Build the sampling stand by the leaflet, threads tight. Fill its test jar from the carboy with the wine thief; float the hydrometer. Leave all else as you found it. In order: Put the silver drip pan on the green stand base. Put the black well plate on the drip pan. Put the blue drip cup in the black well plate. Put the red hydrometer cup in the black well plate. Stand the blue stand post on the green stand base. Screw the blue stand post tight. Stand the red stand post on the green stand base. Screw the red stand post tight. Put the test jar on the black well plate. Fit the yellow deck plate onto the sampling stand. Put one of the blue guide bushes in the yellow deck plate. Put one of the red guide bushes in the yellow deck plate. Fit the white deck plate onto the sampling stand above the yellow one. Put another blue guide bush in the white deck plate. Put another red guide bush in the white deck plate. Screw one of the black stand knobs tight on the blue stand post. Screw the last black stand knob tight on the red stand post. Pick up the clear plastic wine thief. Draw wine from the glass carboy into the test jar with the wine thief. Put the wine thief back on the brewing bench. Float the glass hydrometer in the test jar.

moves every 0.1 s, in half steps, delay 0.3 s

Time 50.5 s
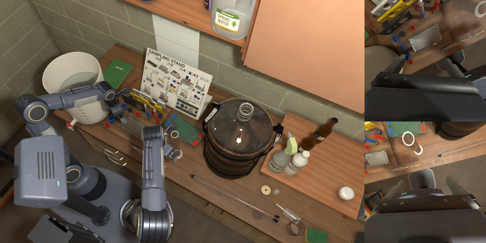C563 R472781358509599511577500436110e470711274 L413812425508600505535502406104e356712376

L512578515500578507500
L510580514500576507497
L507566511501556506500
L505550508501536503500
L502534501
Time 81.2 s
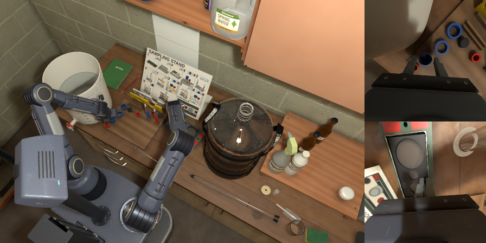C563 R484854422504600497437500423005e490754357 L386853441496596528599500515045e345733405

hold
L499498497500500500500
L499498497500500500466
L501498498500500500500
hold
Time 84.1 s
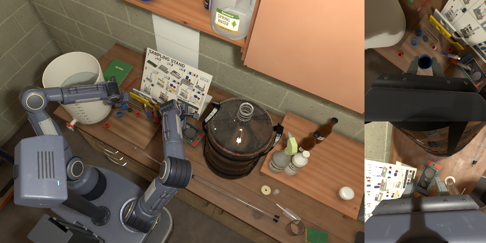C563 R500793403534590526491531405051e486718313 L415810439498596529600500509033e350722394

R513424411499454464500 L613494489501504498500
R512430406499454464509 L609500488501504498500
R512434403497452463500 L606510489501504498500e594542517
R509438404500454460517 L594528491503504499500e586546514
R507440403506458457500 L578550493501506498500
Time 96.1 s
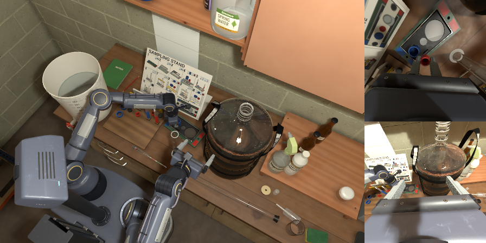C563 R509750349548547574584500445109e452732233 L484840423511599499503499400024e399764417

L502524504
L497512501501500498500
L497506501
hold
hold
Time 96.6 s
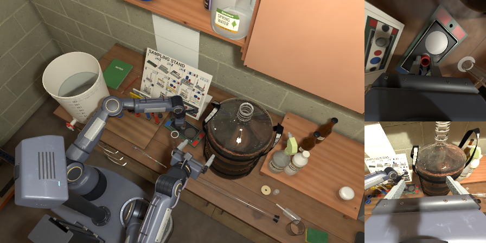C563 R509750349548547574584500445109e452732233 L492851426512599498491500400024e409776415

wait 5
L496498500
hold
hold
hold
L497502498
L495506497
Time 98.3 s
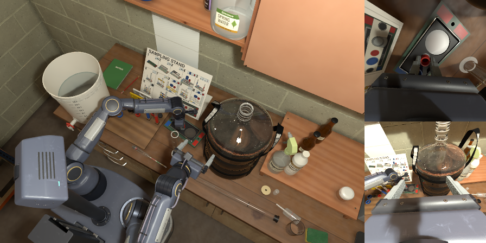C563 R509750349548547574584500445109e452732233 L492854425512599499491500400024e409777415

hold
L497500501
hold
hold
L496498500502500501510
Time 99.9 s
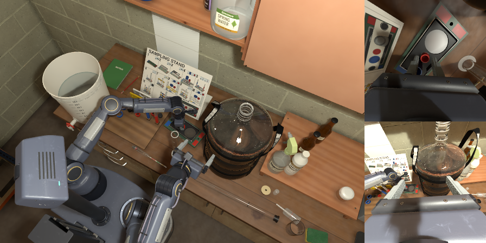C563 R509750349548547574584500445109e452732233 L491848426512599499491500400034e408776415

L482394503
L467410507499498502500e473462497
L448430515499494502496
L422464526500492504500
L402486535500490507494
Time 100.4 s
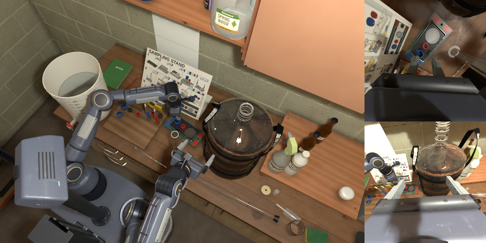C563 R509750349548547574584500445109e452732233 L486819426512599499491500400034e403760414

L394498537499488509500
L393500539499486509497e422482515
L393500539501486510500e424486511
L397498536501488510500e429486505
L416500528500490507500
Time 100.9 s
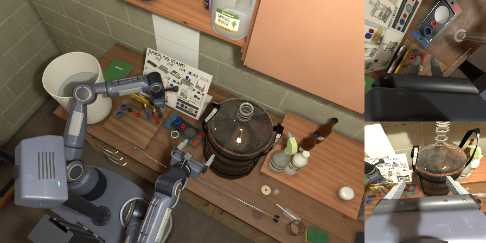C563 R509750349548547574584500445109e452732233 L463813435507600500500500400025e385751417

L437502522498492506500
L466508512
L489514502
L498512499
L498506499
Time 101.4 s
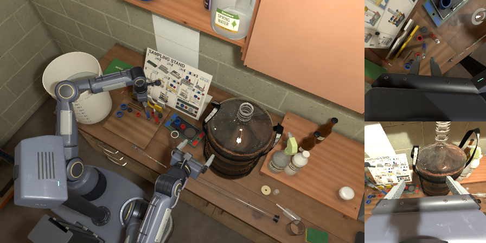C563 R509750349548547574584500445109e452732233 L441813443500600500510500400025e368748418

hold
hold
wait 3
L500512500
L500528500
L500540500
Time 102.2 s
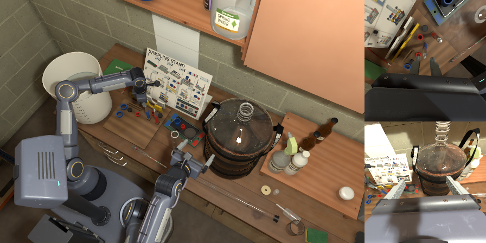C563 R509750349548547574584500445109e452732233 L441816443500600500510500400025e367748419

L498544499
L498548496
L498548499e501524513
L498540499e501524513
L499526497500500500475
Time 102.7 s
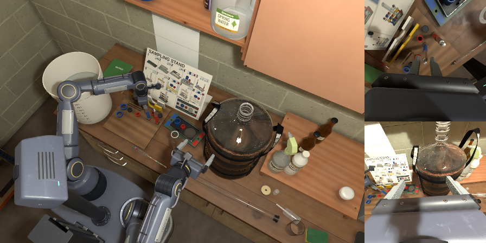C563 R509750349548547574584500445109e452732233 L441824444500600500510500400025e368751420

L499514497
hold
L498498499501500498500
hold
hold
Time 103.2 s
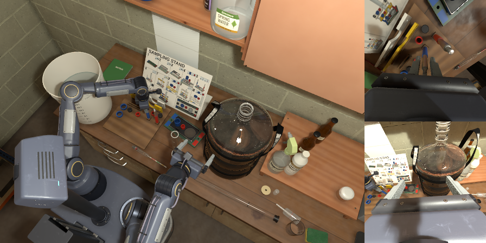C563 R509750349548547574584500445109e452732233 L441833443499600500510500400025e368756422

hold
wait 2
L497470493
L494448484
L480454449
L470476420e466462479
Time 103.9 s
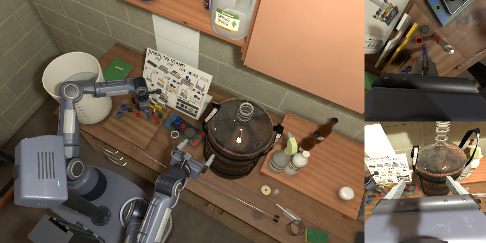C563 R509750349548547574584500445109e452732233 L441833443500600500510500400013e368756422

L489484420e485472483
L521484433e515486491
L562484459
L588488487
L599494513
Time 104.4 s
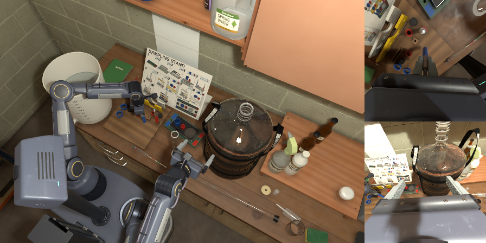C563 R509750349548547574584500445109e452732233 L437824430500600501510501401013e362746417

L595504534
L590512552
L584518562e591560498
L562522551
L536526532
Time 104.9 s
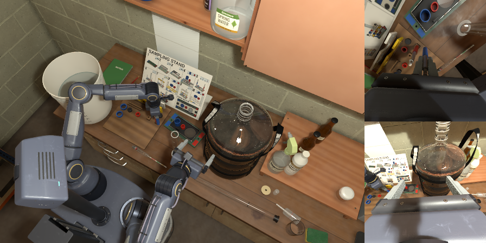C563 R509750349548547574584500445109e452732233 L459823428500600500510500400013e383752418

L515524517
L503520507
L499512502
hold
L498502499
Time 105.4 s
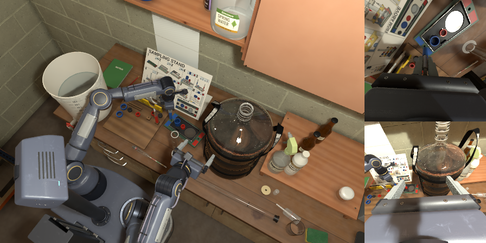C563 R509750349548547574584500445109e452732233 L474829439500600500510500400013e400763417

hold
hold
hold
hold
L496500500
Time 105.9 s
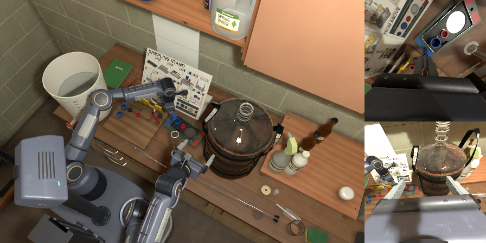C563 R509750349548547574584500445109e452732233 L475831439500600500510500400013e400764417

L496504500
L497508501
L497508501
L497506501
L498506499
L498506499
hold
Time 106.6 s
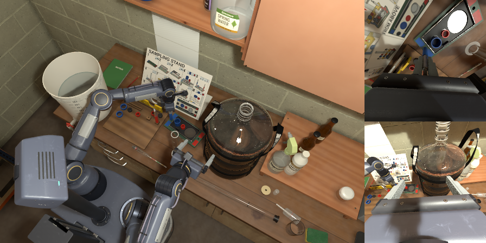C563 R509750349548547574584500445109e452731233 L475833440500600500510500400013e400765417

L496500500
hold
hold
L498496499500550500500
L498498499500590500510e500514504
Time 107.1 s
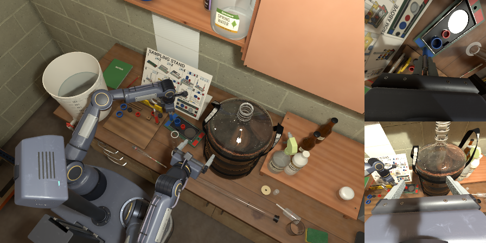C563 R509750349548547574584500445109e452732233 L475835440500600500510500400013e400766417

L498498499500562500508
L497498501500522500500
L498498499500504500500
L499502497
L498520496
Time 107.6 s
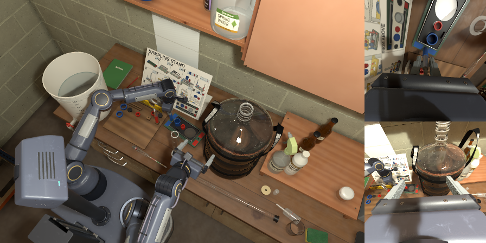C563 R509750349548547574584500445109e452732233 L474835440500600500467500406022e400767418

L497538498
L496528495
L498508489
L511498486
L527498484
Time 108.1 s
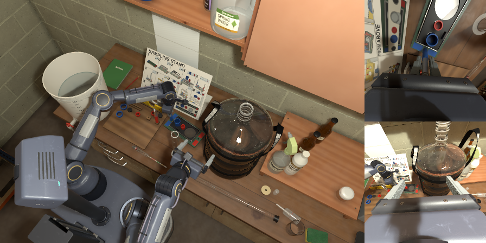C563 R509750349548547574584500445109e452732233 L474840439500600500466500406021e400769419

L526500493
L509500508
L471498524
L441498522
L445498512e448488522
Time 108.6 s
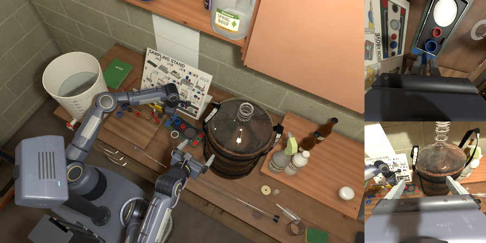C563 R509750349548547574584500445109e452732233 L479840438500600500467500406021e404771417

L477498495
L526498478
L555498473
L548498483
L516500505
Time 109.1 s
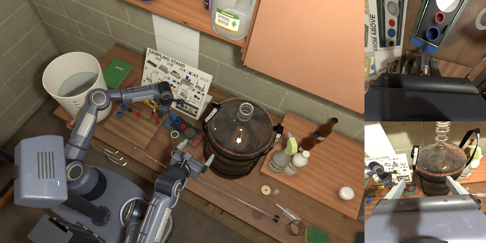C563 R509750349548547574584500445109e452732233 L471840440500600500467500406021e396769420

L472498522
L440500524
L447498514
L478498493e477496509
L525498476
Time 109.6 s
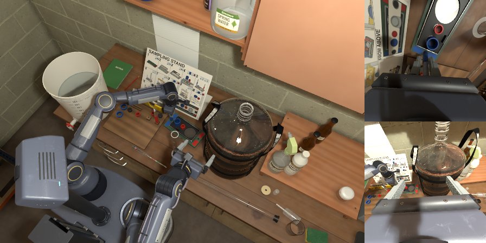C563 R509750349548547574584500445109e452732233 L475841440500600499466499406021e402771418

L554500475
L550500484
L517498503
L472498522
L440498524
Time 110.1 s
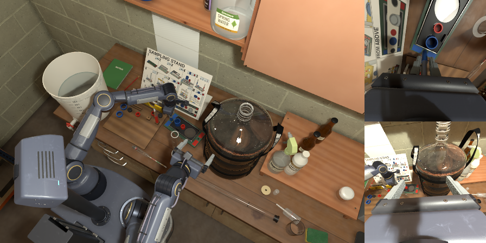C563 R509750349548547574584500445109e452731233 L477841438500600500467500406021e401770418

L447498514
L478498493
L525500476
L555500476e553522479
L550500484
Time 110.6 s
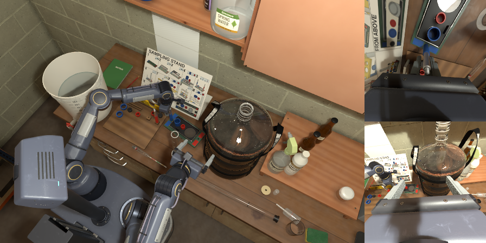C563 R509750349548547574584500445109e452731233 L470841441500600500467500406021e396769420

L516498505
L470498521
L440500524
L447500514
L478498493
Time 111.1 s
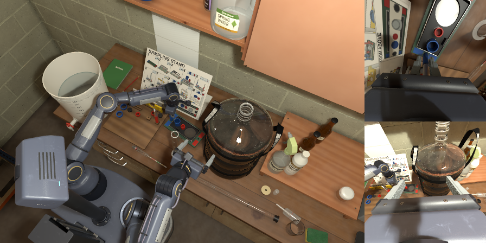C563 R509750349548547574584500445109e452732233 L478841439500600500466500406021e404772417

L525498476
L555498473
L550498484
L517498503
L472498522
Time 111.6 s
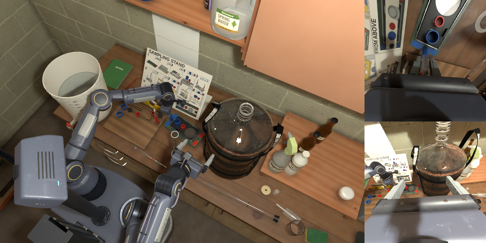C563 R509750349548547574584500445109e452732233 L474841439500600500467500406021e398769419

L440500524e445494527
L447500514
L478500493
L525498476
L555498473
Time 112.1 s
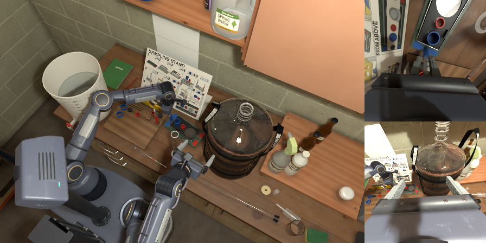C563 R509750349548547574584500445109e452732233 L471841441500600500467500406021e399770419

L550498484
L518498505
L472498522
L440500524
L447498514
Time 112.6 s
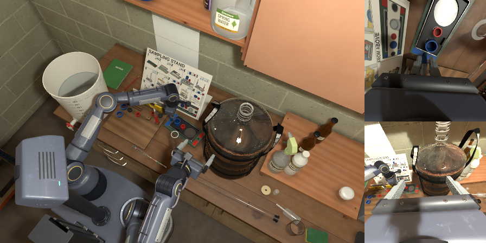C563 R509750349548547574584500445109e452732233 L479841438500600500467500406021e404771417

L475498494
L525498476e519508493
L557500474
L551500483
L521500504
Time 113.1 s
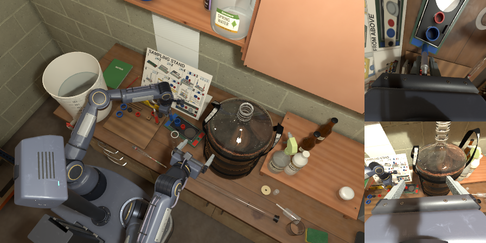C563 R509750349548547574584500445109e452732233 L471841440500600500467500406021e396768420

L488498516
L470498514
L470498507
L477498502502500501479
hold
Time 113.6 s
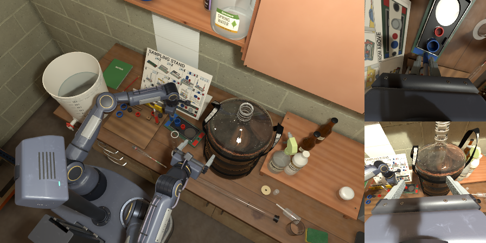C563 R509750349548547574584500445109e452732233 L478841439500600499466500406021e403772417

hold
hold
hold
hold
L498500499500506500500
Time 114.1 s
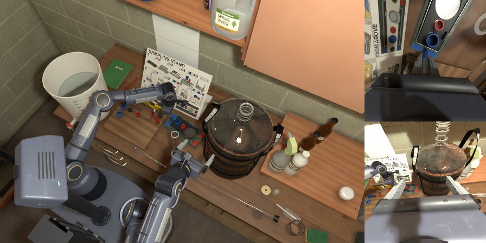C563 R509750349548547574584500445109e452732233 L474841440500600500466500406017e400770419

L498500499500534500500
L498500499500564500500
L498500499500578500500e495512504
L498500499500576500500
L497500501500548500500
hold
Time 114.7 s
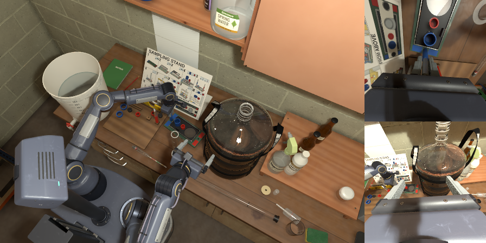C563 R509750349548547574584500445109e452732233 L474841439500600500445500417017e400771419

hold
hold
L498498499501530498500
L498498499501560498500
L498498499500570500500
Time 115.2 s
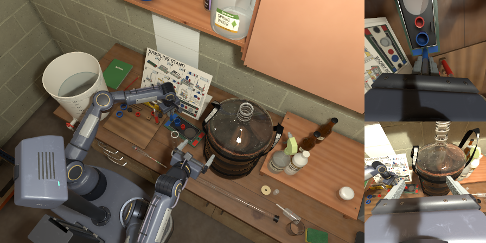C563 R509750349548547574584500445109e452732233 L474841439499600500419499442017e400772419

L498498499500566500500e501510503
L499498497500542500500
hold
L498498499500504500500
hold
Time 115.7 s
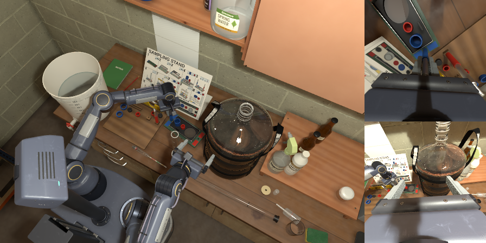C563 R509750349548547574584500445109e452732233 L474841440500600500401500483017e399773420

hold
L498498499500502500510
L498498499500502500507
hold
hold
L498492499
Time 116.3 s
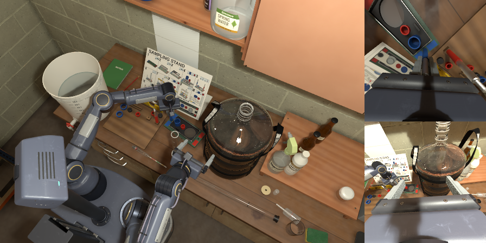C563 R509750349548547574584500445109e452732233 L474841440500600500400500490017e399773420

L498454499
L498412499
L497392498e501456487
L494394498498496499500e501460487
L488418497498478496500e488464493
